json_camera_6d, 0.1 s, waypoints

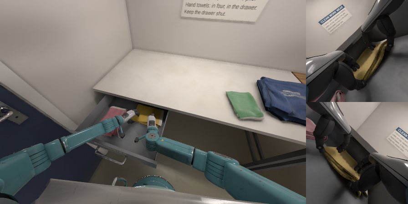R -14 144 711, 1 27 96, 3 -96 27, 40, tips 15 19 125, 21 74 125, 4 74 126. L -127 117 735, 24 34 91, -56 81 -16, 40, tips 15 -19 124, 21 -74 125, 4 -75 125. Base. Head 5 50. Camera 1350, 0 -64 -77
{"right": {"position": [-0.014, 0.144, 0.711], "rotation": [-1.000, -0.022, 0.019, 0.027, -0.962, 0.273], "gripper": 0.040, "thumb": [0.015, 0.019, 0.125], "index": [0.021, 0.074, 0.125], "middle": [0.004, 0.074, 0.126]}, "left": {"position": [-0.127, 0.117, 0.735], "rotation": [0.792, 0.470, -0.391, -0.560, 0.813, -0.158], "gripper": 0.040, "thumb": [0.015, -0.019, 0.124], "index": [0.021, -0.074, 0.125], "middle": [0.004, -0.075, 0.125]}, "base": [0.000, 0.000, 0.000], "head": [0.088, 0.872]}

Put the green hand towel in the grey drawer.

{"right": {"position": [-0.018, 0.149, 0.708], "rotation": [-0.999, -0.022, 0.023, 0.028, -0.950, 0.310], "gripper": 0.040, "thumb": [0.015, 0.020, 0.125], "index": [0.021, 0.074, 0.125], "middle": [0.004, 0.074, 0.126]}, "left": {"position": [-0.130, 0.122, 0.732], "rotation": [0.791, 0.469, -0.392, -0.560, 0.813, -0.157], "gripper": 0.041, "thumb": [0.016, -0.019, 0.124], "index": [0.021, -0.075, 0.125], "middle": [0.004, -0.075, 0.125]}, "base": [0.000, 0.000, 0.000], "head": [0.087, 0.871]}
